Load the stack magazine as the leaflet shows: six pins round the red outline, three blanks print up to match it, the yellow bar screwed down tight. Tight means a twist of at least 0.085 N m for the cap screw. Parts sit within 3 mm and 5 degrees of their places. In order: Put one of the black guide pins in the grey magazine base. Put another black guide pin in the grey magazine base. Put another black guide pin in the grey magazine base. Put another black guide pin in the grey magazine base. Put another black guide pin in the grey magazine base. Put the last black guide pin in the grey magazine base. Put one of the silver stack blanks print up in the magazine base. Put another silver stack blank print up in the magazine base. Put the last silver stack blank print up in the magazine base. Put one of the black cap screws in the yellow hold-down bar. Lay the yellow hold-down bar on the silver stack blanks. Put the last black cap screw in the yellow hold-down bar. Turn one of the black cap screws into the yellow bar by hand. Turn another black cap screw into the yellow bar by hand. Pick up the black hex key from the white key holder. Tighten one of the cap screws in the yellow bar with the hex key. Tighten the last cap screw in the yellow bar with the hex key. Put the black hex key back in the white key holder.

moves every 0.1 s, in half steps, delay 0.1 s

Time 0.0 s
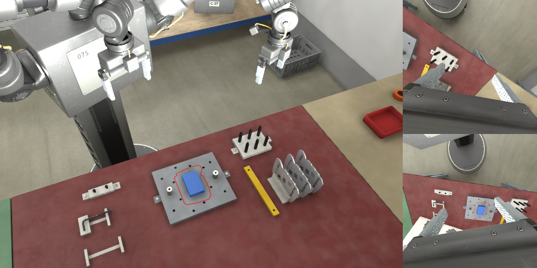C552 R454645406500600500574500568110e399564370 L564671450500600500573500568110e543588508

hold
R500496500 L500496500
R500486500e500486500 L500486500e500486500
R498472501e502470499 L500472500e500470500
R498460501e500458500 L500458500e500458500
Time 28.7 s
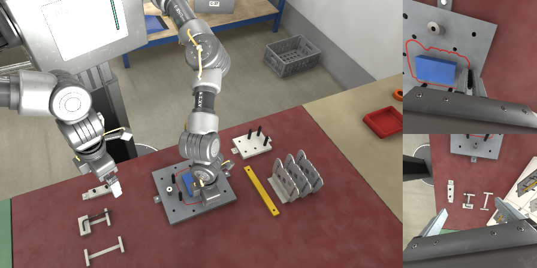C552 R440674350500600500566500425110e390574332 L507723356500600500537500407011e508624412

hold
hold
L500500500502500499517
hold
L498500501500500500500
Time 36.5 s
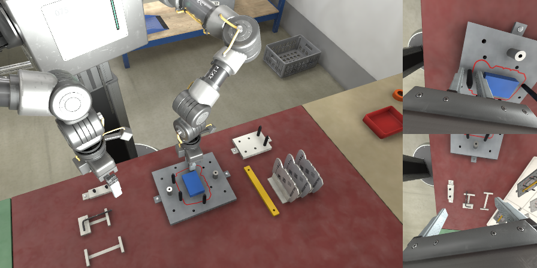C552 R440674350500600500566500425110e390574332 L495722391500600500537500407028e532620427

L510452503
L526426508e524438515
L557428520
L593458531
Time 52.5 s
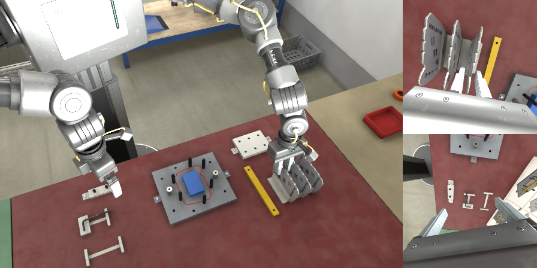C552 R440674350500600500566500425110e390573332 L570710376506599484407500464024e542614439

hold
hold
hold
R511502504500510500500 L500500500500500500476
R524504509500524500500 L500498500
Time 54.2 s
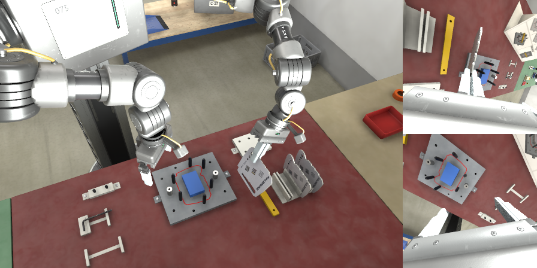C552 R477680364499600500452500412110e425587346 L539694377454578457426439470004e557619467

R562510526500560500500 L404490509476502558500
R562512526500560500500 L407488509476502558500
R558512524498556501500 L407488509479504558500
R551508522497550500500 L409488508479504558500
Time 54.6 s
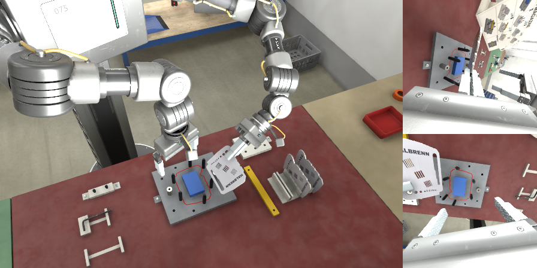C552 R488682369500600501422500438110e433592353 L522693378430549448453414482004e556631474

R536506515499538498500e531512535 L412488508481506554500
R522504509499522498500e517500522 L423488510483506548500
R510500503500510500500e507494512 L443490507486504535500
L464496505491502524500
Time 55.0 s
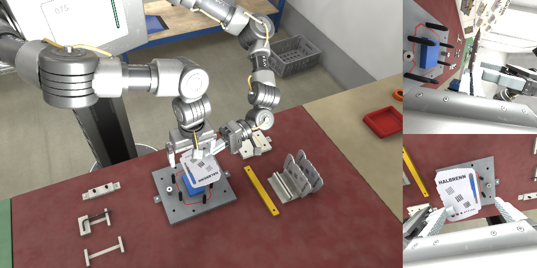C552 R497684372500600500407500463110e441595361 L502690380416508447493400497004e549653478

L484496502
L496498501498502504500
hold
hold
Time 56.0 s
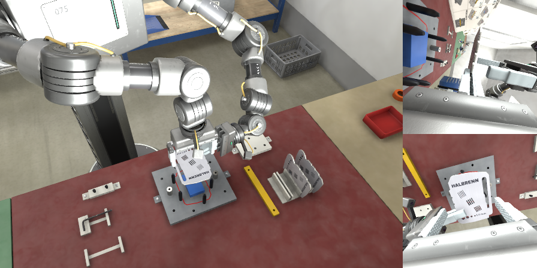C552 R498684372499600500407499463110e441594361 L499690380415501448500400499004e548655478

L498498501
hold
R497502500
R496512495500500497500
R494524492500502497500
R495528494
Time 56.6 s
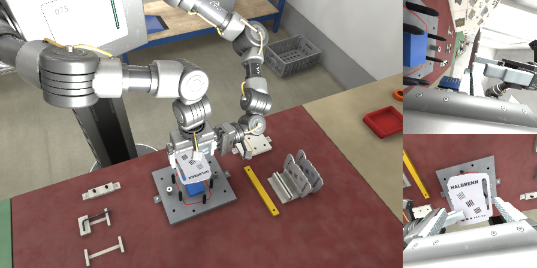C552 R497686372500600500407500464110e440595360 L499690380415501448500400499004e548655478

R496526495
R499514498
R500504500
hold
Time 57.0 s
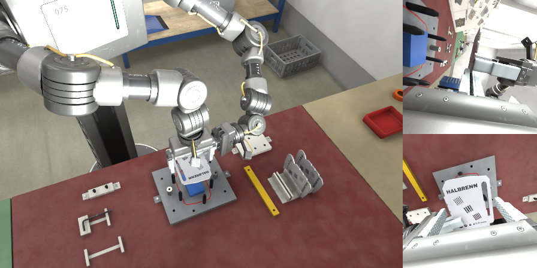C552 R497690371501600500407501464110e440599359 L499690380415501448500400499004e548655478

R498500501500500500476
hold
hold
hold
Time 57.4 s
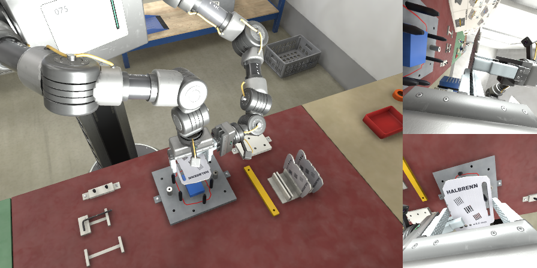C552 R497690371501600500407501464099e440599359 L499690380415501448500400499004e548655478

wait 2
L497498500498500501520
hold
L500498500
hold
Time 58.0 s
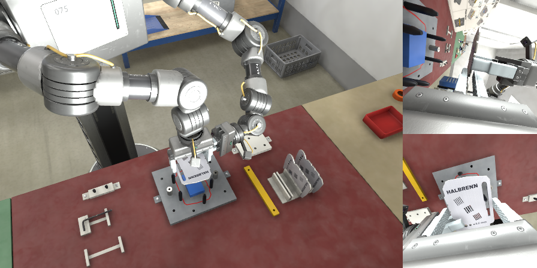C552 R496690371500600500407500464099e440599359 L499689380415500448500400500021e548655478

hold
L498500501
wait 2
L506500505
L520500513
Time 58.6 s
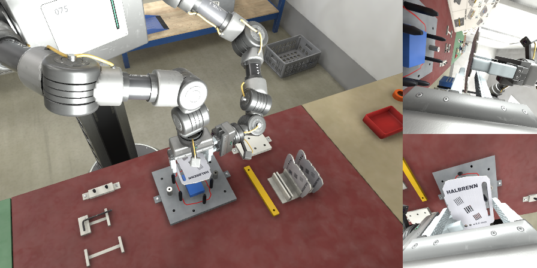C552 R497690371501600500407501464099e440599359 L499689380415500448501400500024e548655478

R501504502 L541500522500498497500
R500518503 L564500529502498493500
R501536504 L581504525507498480500
R501552504 L588510507515494459500
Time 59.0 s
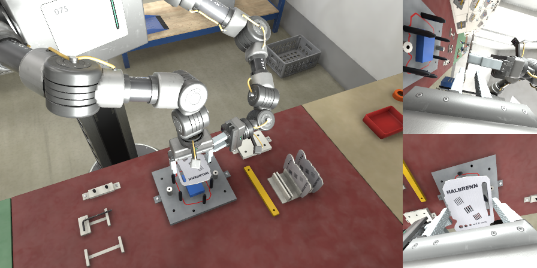C552 R497693371500600500407501464099e440600359 L510690385415504447497400498024e550652481

R501560504 L588514492518494444500
R500560503 L590514488520494440500
R500550503498500501500 L593514488521496442500
R500534503 L594512490523496440500
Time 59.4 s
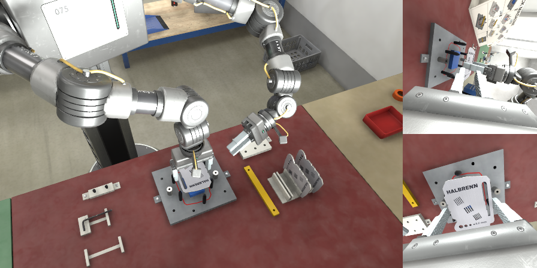C552 R497706372500600500407500464099e442609361 L529693384427542447460410485024e557635479

R501518504500498500500 L594512490523498440500
R498506501 L596510491524500442500
L596510491526500441500
L596508491526500441500
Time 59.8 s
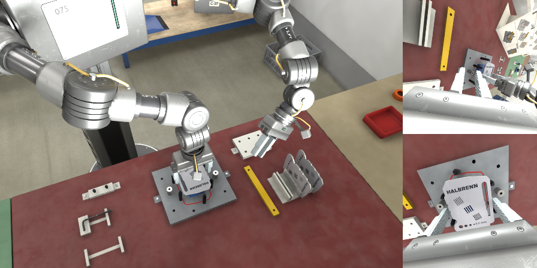C552 R497710372500600500407500463099e443613363 L552696382457580458424443469024e557615466

L598508492529502441500e465442416
L600506493530502443500
L590510493528502447500
R500498500 L575522494524502455500
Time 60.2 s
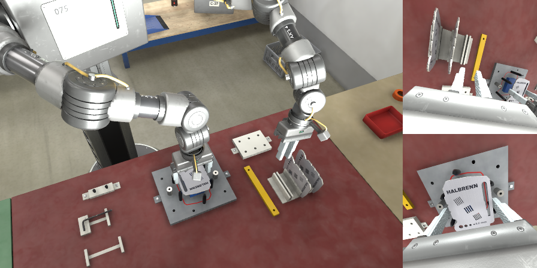C552 R497710372500600500407500464099e443613363 L571697381488596474409479463024e552606453

L551536495517502470500e461536437
L523554498509502486500e470558463
L503558500504500495500e483556480
L497546500
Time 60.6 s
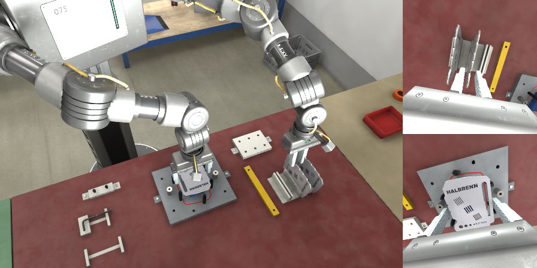C552 R497710372500600500407500464099e443613363 L580707380506599484407500464024e543615440

L497524500
L496510501
hold
hold
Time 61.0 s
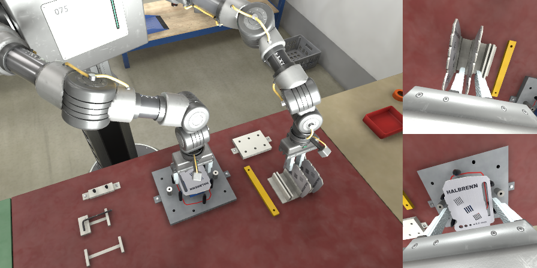C552 R497710372500600500407500464099e443613363 L580710380506599484407500463024e542617439

hold
hold
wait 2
R500494500
hold
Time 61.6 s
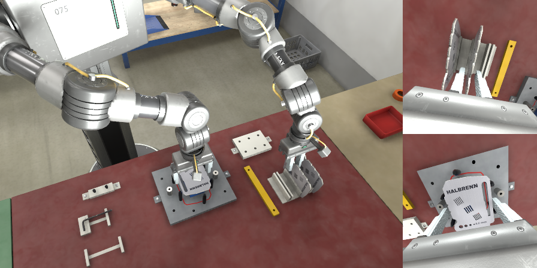C552 R497710372500600500407500464099e443613363 L580710380506599484407500463024e542617439

hold
hold
R500498500
R502498496
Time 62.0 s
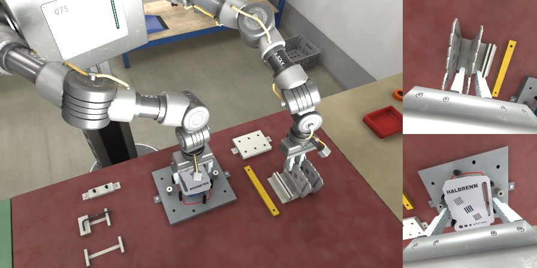C552 R497710372500600500407500464099e443613363 L580710380506599484407500463024e542617439

R504500495
R502504496
R500508500
R498510501
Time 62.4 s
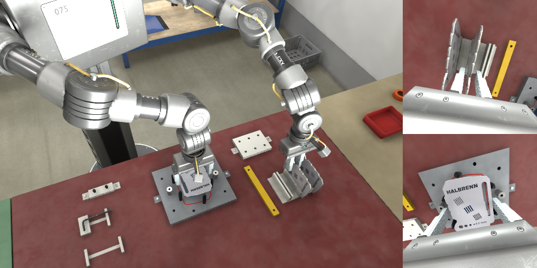C552 R498711371500600500407500464099e444614364 L580710380506599484407500463024e542617439

R498510501
R498508501
R500508500
R500508500
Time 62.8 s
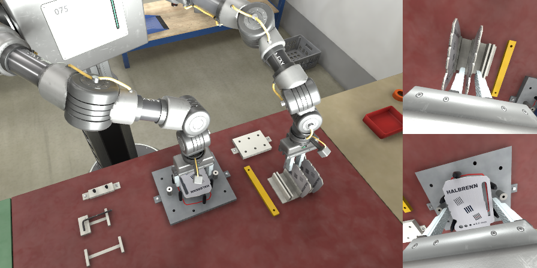C552 R498713371500600500407500463099e444616364 L580710380506599484407500463024e543617439

R500510500
R498510501
R498508501
R500508500
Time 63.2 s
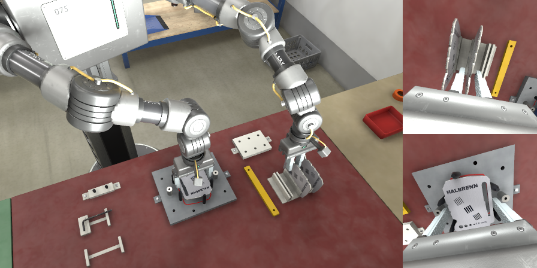C552 R498716371500600500407500463099e444618365 L580710380506599484407500463024e542617439

R500508500
R498510501
R498510501
R499508498
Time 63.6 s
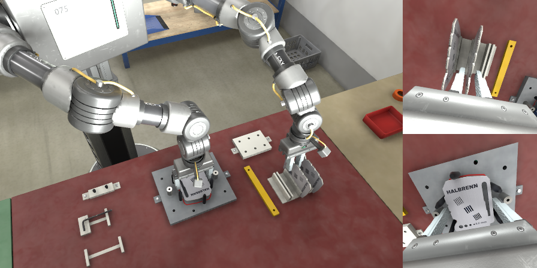C552 R498718371500600500407500463099e444619365 L580710380506599484407500463024e542617439

R499506498
hold
hold
hold
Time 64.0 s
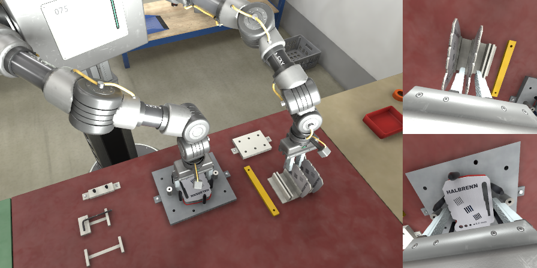C552 R498720371500600500407500463099e444621366 L580710380506599484407500463024e542617439

R498496501500500500511 L500498500500500500476
hold
hold
R500500500
hold
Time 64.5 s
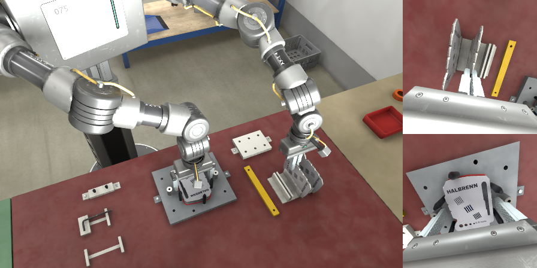C552 R498719371500600500407500463110e444620366 L580710380506599484407500463004e542617439

hold
L500498500
L500486500
R498496501 L497466500
R498484501 L494436499
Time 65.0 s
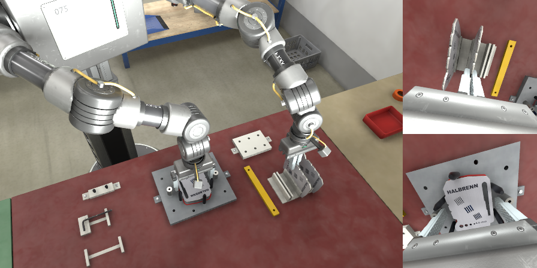C552 R498720371500600500407500463110e444621366 L580709380506599485407500463004e543617439

R497466500 L483418500497500502500
R497438500 L450434500487498522500
R498410501 L417464499477498542500
R501394502 L399486498471498551500
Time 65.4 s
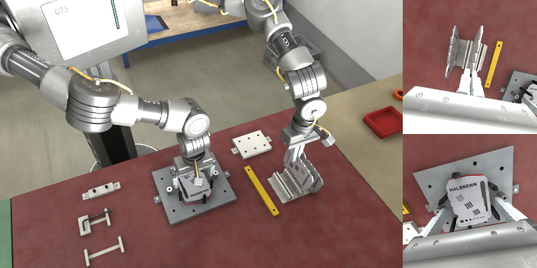C552 R498713371500600500407500463110e444615364 L575696380501598481407493463004e547607445

R501390502e491414492 L392494498471498554500
R500402500e491426494 L387496499473498557500
R497420500 L384492499473498557500
R497448500 L386490498473498557500
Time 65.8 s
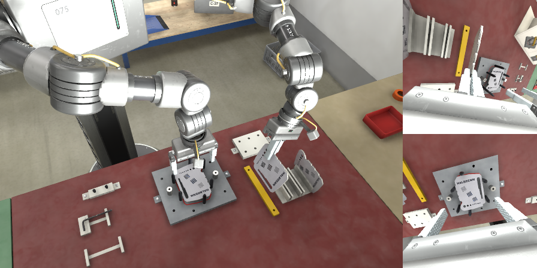C552 R498690371500600499407500464110e441599361 L553695379465586462419452467004e556614462

R497468500 L386492500474500559500
R500486500 L390490502477502560500
L391490504477504560500
R500500500 L392488503477504560500
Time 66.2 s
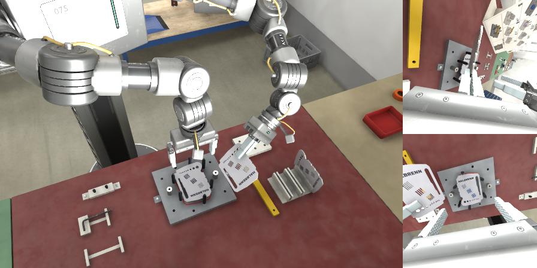C552 R498683371500600500407500464110e441594361 L529693379435557450446419478004e557629473

L394488504479504558500
L402488506481506554500
L418490506482506546500
L442492503488504534500
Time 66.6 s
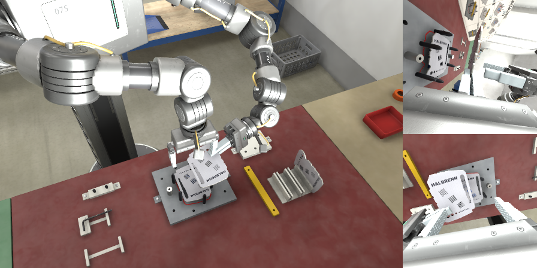C552 R498683371500600500407500464110e441594361 L508690380417518447483402493004e551648478

L464496502493502520500
L484496502
L494498502498500504500
hold
